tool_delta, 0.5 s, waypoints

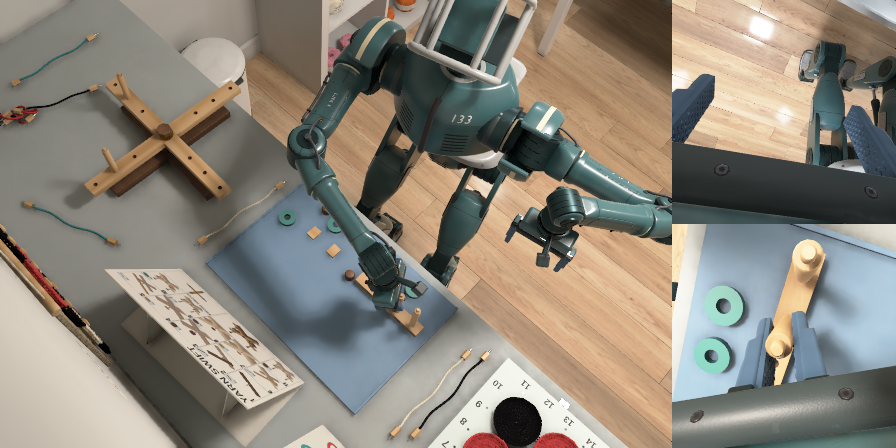R 191 1489 545, 33 94 -9, -25 0 -97, 15. L 472 1340 610, 0 100 1, -82 0 57, 110. Base. Camera 2370, 3 89 45, 100 -3 0

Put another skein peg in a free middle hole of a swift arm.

R499490460500500501493 B500500500
